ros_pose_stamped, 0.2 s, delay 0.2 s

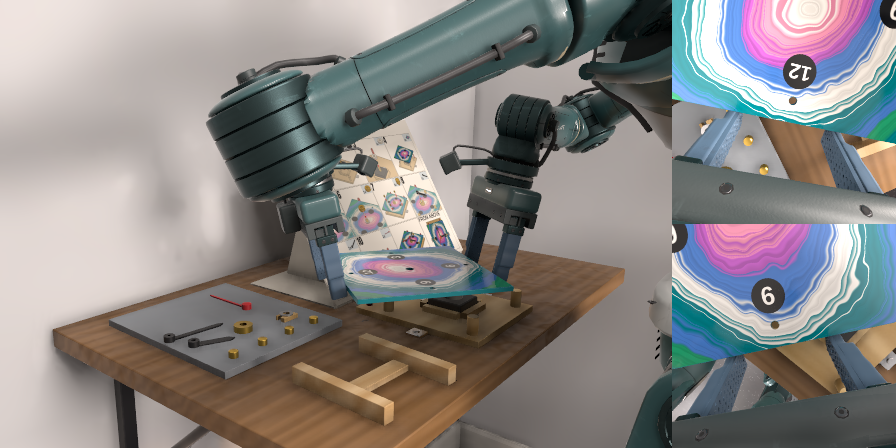R 284 21 95, 13 18 -98, 84 -55 1, 76. L 404 205 95, -13 -17 -98, -83 55 1, 76. Base. Camera -147 773 354, 67 -71 -23, -72 -69 0
right_pose: {position: {x: 0.2836, y: 0.0214, z: 0.0952}, orientation: {x: -0.875, y: -0.472, z: -0.099, w: 0.049}}
right_gripper: {position: 0.0761}
left_pose: {position: {x: 0.4043, y: 0.2054, z: 0.0953}, orientation: {x: 0.472, y: -0.875, z: 0.045, w: 0.097}}
left_gripper: {position: 0.0760}
base: {forward: 0.0000, left: 0.0000, turn_left: 0.000}

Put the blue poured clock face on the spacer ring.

right_pose: {position: {x: 0.2602, y: 0.0029, z: 0.0968}, orientation: {x: -0.939, y: -0.322, z: -0.112, w: 0.036}}
right_gripper: {position: 0.0760}
left_pose: {position: {x: 0.4246, y: 0.1310, z: 0.0961}, orientation: {x: 0.320, y: -0.940, z: 0.033, w: 0.112}}
base: {forward: -0.0001, left: 0.0002, turn_left: 0.000}
